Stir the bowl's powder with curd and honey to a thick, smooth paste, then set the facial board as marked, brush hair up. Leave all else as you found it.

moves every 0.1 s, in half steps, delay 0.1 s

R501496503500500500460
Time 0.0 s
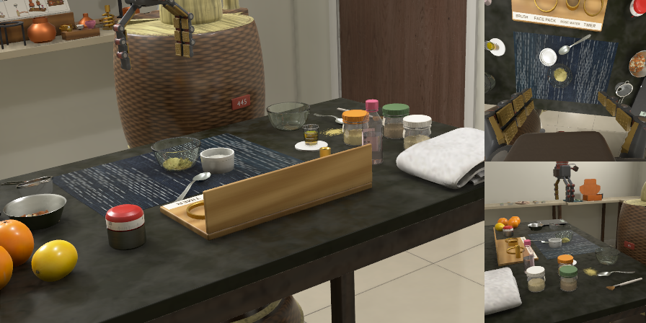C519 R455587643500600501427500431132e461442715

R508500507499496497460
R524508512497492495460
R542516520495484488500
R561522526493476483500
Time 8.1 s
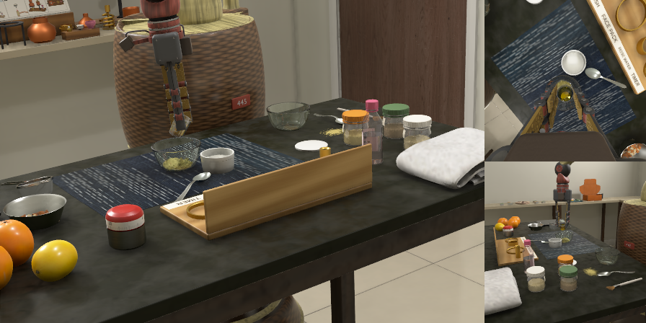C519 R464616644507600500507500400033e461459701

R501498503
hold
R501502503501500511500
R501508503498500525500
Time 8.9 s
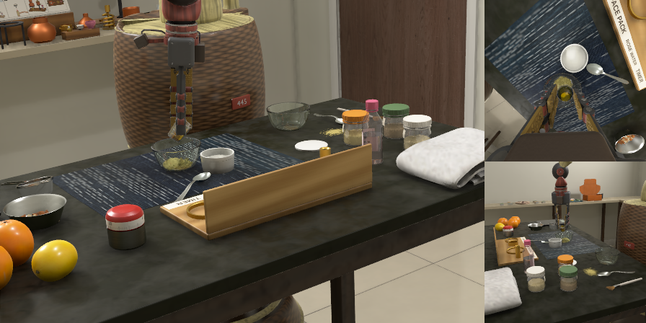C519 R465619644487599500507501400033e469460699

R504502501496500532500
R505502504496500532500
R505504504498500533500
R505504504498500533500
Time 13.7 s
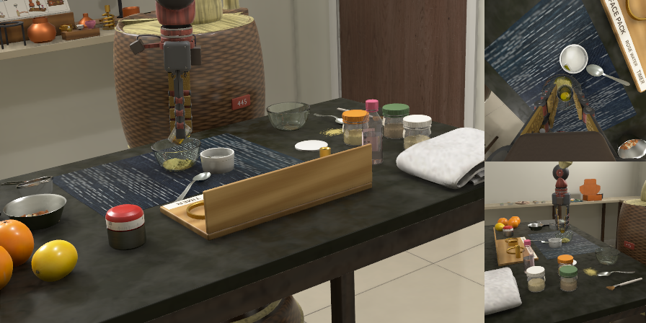C519 R464620643495600500507500400033e466460696

hold
R501494504501500498500
R508486507500500485500
R518476510501500471500
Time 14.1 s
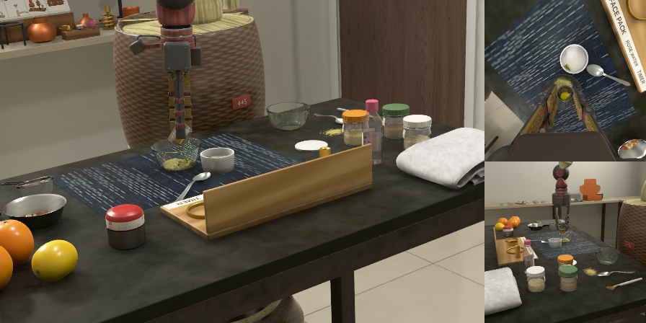C519 R465620644496600500507501400033e465460697

R527472513501500463500
R539472516502500461500
R560478521503500465500
R579486529501500471500
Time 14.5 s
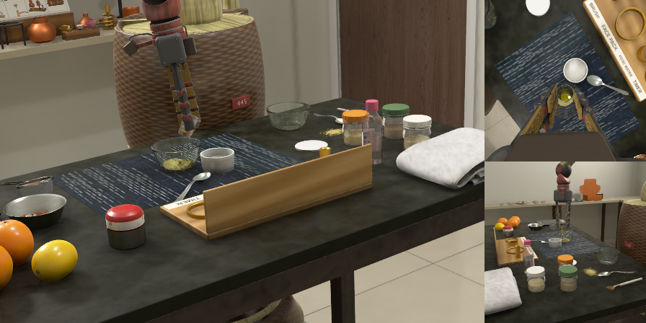C519 R471616646521598502507500400033e460458700

R596494535501498477500
R603496539500498479500
R603496539500500479500
R602496541500500479500
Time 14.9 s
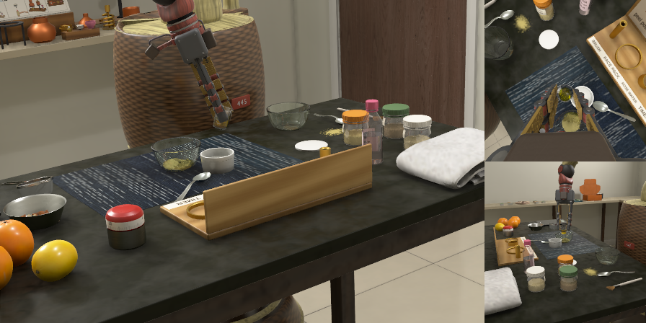C519 R490615653535594503507500400033e466459703

R602498541502500480500
R604498541502500480500e536512505
R605498539500500479500e537512503
R601502538500500481500
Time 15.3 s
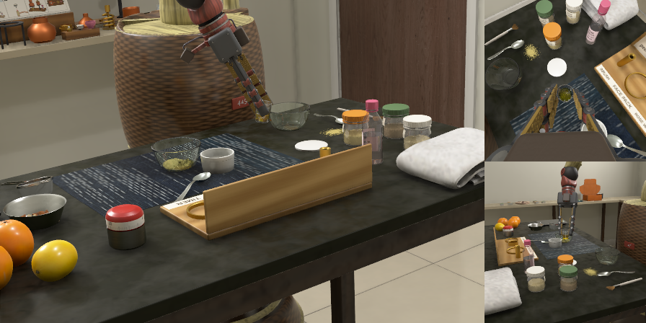C519 R509615660545589504507500400033e471460705

R590514535501500484500
R575528528500500485500
R550548520502500488500
R525558512
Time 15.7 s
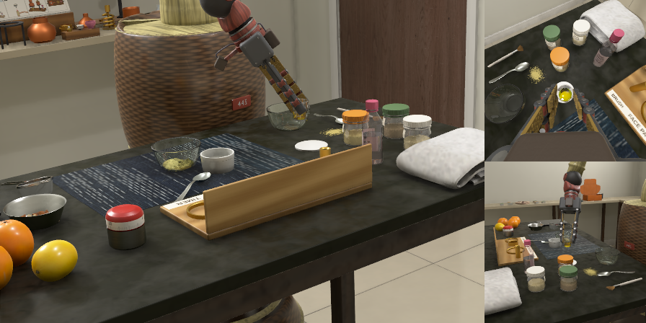C519 R527619666554584504507500400033e478465705

R508554507
R501542503
R497528501498500499500
R497520501
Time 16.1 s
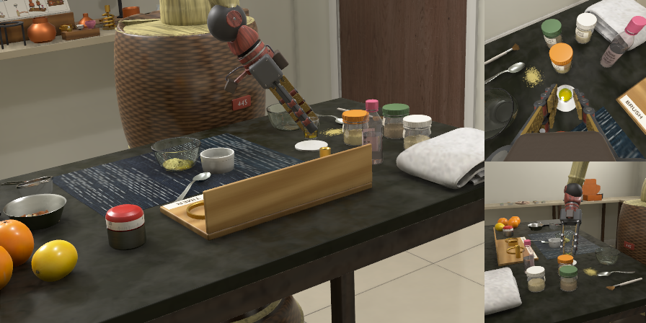C519 R531630668557582505507501400033e481475701

R499510504
hold
hold
hold
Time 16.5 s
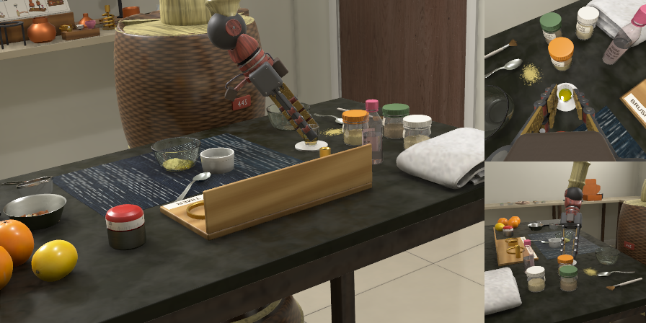C519 R531633668557582504507500400033e481478700

hold
R499496502500500500522
hold
hold
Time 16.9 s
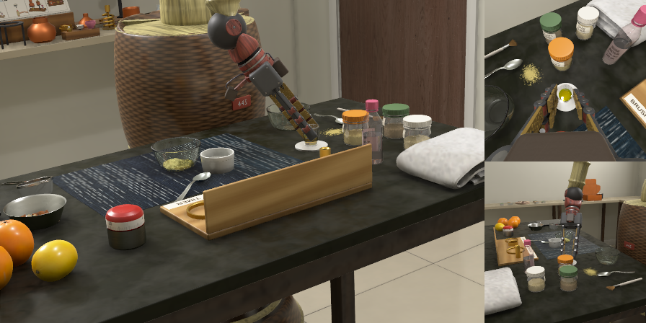C519 R531633668557582504507500400033e481478700

hold
hold
hold
hold
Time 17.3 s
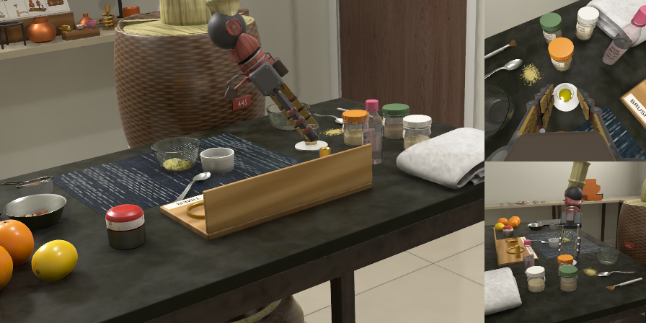C519 R531633668557582504507500400056e481477700

hold
R496490501
R484470499
R470448497500504500500
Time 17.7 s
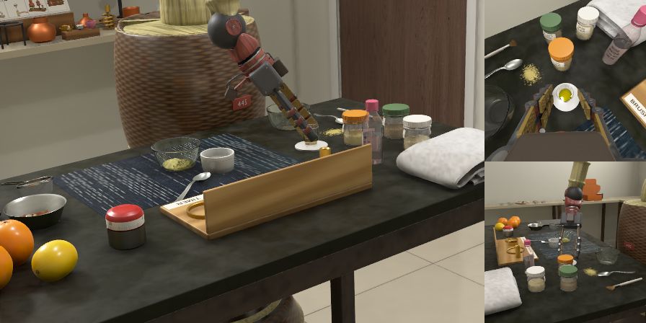C519 R530632668557582504507500400056e480476701

R454436487503512503500
R441440473509526505474
R435460452514542509500
R436482438517556512500
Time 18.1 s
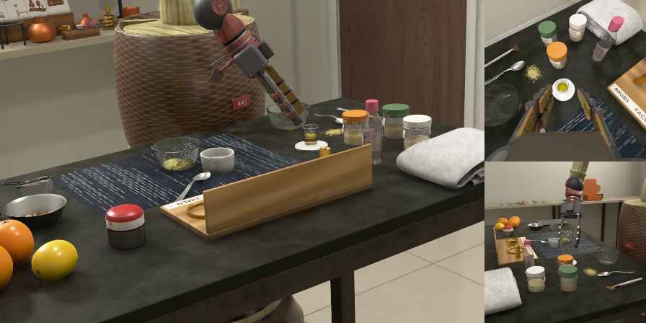C519 R522621665556583501498502400056e475468704

R438496432520562515500
R436500431520564515500
R436500431518564516500
R437500434518564516500
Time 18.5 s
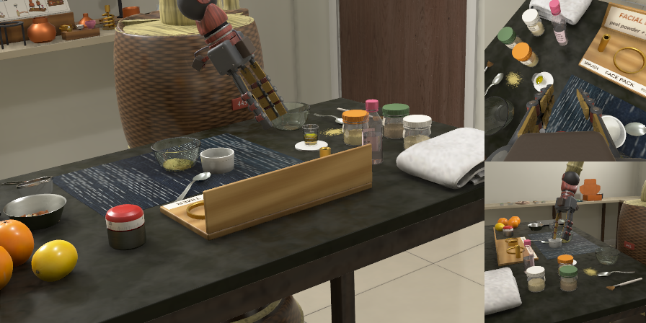C519 R507620649545589490453515413045e470463700

R437500434519564514500
R439500435519564514500
R442500438519562514500
R446500439517558514500
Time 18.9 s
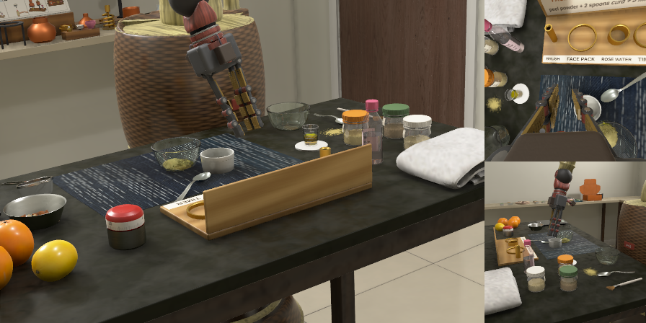C519 R496620637532594486422518440030e469461693

R449500444515554513500
R451498449515550513500
R452498451515550511500
R452498447515552511500
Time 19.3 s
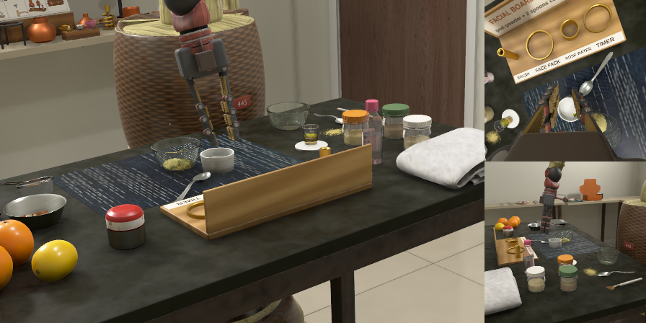C519 R485620625518598488404515476030e469460684

R446500445515556513500
R443504442517558514500
R445512443517558514500
R459530458512544510500
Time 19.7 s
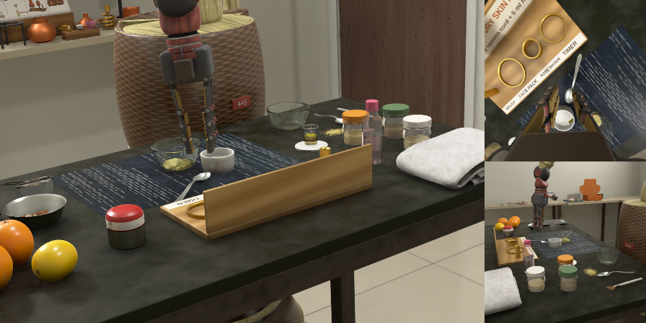C519 R473621611505600496402506519030e467468675

R476542478506526506500
R491530495
R499508502499504502500
R501494503
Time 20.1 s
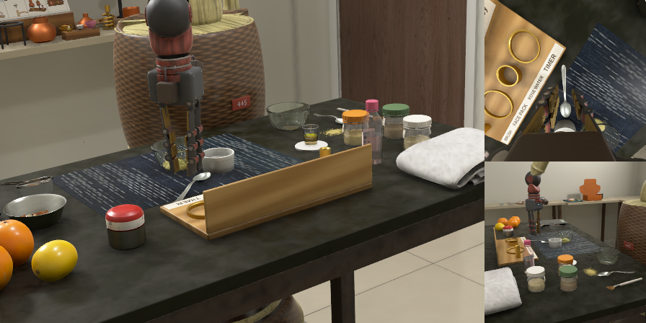C519 R468628606501600501407500536030e466474670

hold
hold
hold
hold
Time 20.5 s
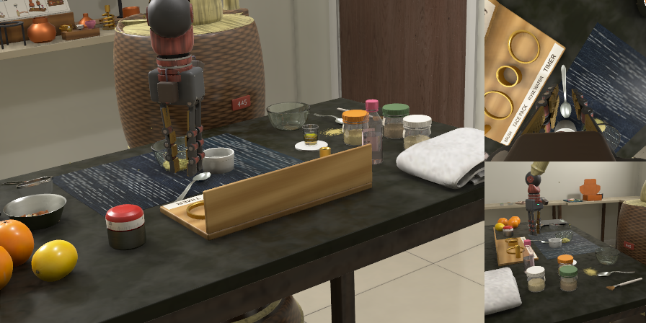C519 R469628606500600500407500536030e466474670

hold
hold
R501496503
R501496503
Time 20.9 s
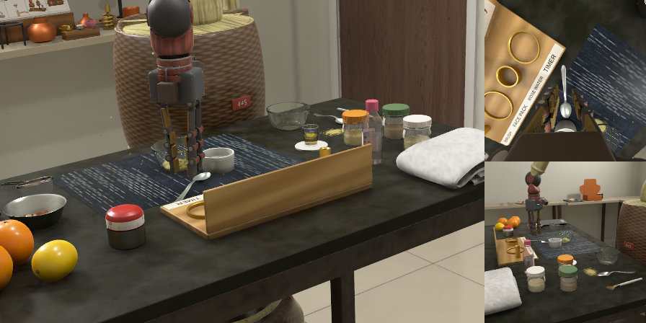C519 R469628606500600500407500536030e466474670

hold
hold
hold
R503516503
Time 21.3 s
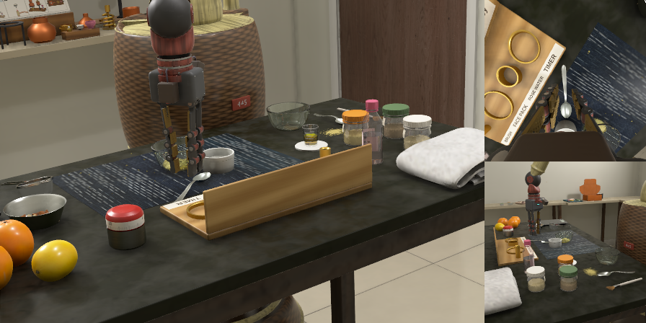C519 R469628606500600500407500536030e466474670

R505534504500498500500
R505542504
R502530501498498499500
R501522503
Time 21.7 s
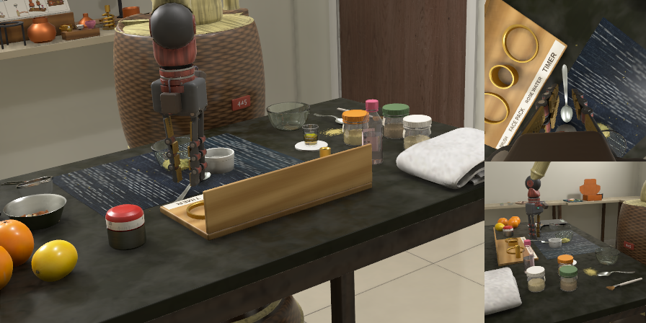C519 R469634607500600501406500535030e467478667

R501514504
R499506502
hold
hold
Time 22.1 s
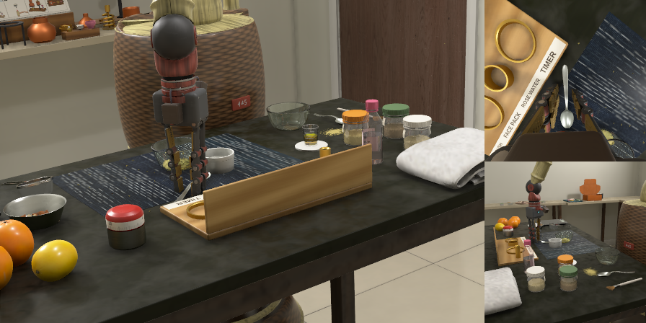C519 R470638607500600500406500535030e467481666

R501496503499500502470
hold
hold
hold
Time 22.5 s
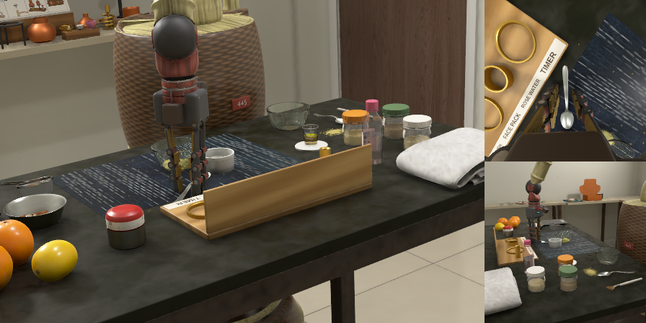C519 R470638606500600500406500535029e467481666

hold
hold
hold
hold
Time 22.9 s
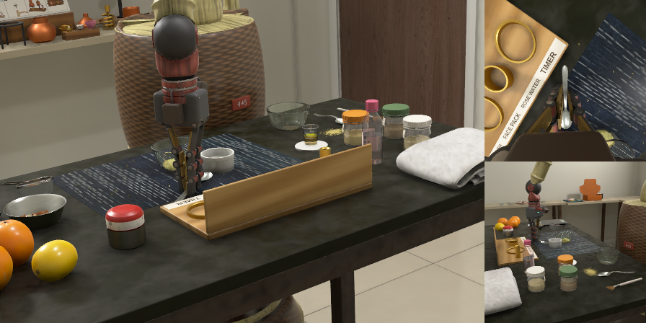C519 R470638606500600500406500535008e467481666

hold
hold
hold
hold
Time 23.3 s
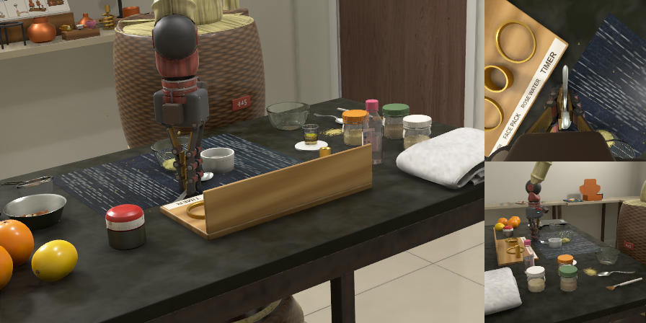C519 R470638606500600500406500535008e467481666

R503470499498494499500
R504442495496490501500
R501420498493486502500
R495422515493482502500
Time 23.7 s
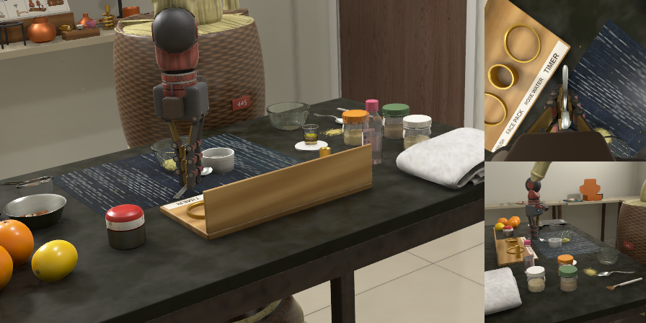C519 R470633605500600498405500531007e467477668

R479436541491478501500
R464456566491476501500
R456474578491476503500
R459478575491478503500
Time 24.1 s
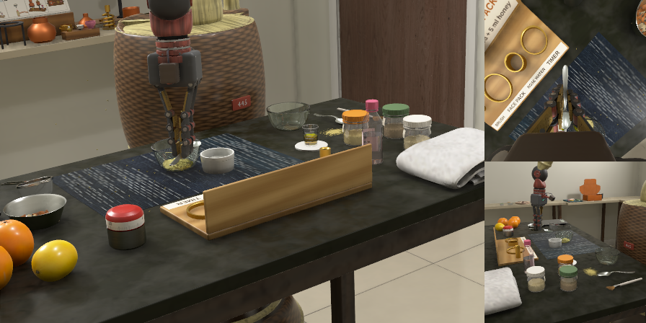C519 R466621612499600492402501517007e465464678

R471480560486484504500
R479478546478488504500
R489474534463494503500
R497470529449498503500
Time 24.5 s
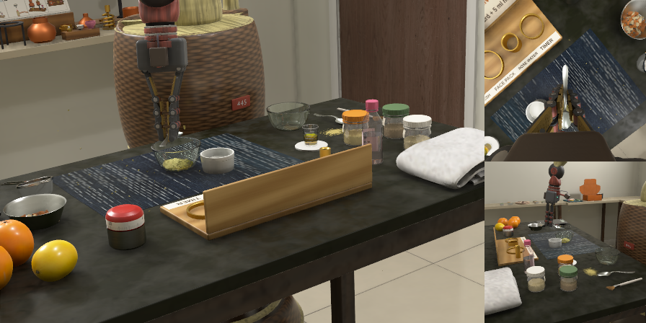C519 R460617625499598480400500505007e461456688

R501468530441500502500
R500470534440500504500
R499474535440500504500
R499480537440500504500e499554456
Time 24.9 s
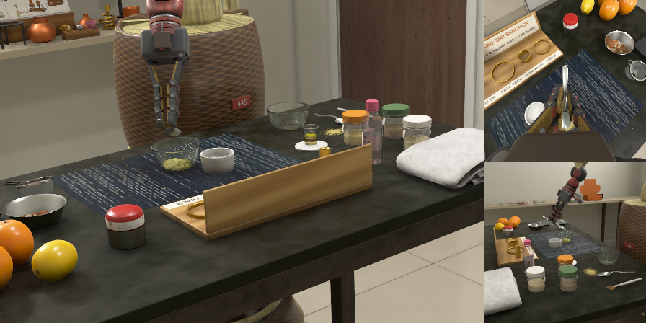C519 R459611631498581441400500504007e461454695

R499492535447500502500e495582429
R500508532456500501500
R502528521468500500500
R501536517479500502500
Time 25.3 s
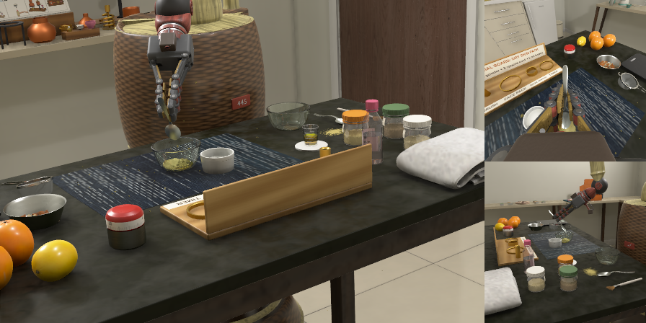C519 R459610637497558419400500504007e460465685

R501526511489500501500
R500510506
hold
R499498502
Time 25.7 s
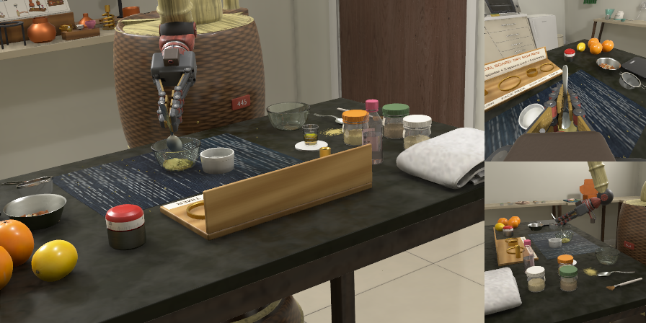C519 R460615639497550413400500504007e460479677

hold
hold
hold
hold
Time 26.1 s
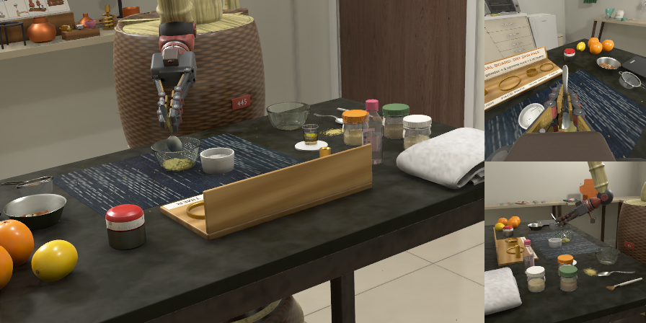C519 R460615639497550414400500504007e460478677

R491508495
R485518487
R496520478
R515516478
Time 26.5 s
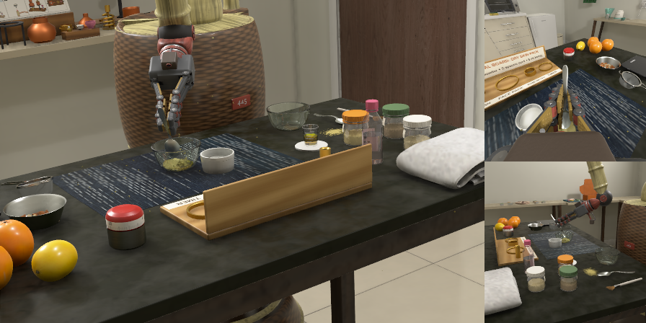C519 R458617638497550414400500504007e458481675

R531510495
R531506520
R510502535
R481500534498500499500
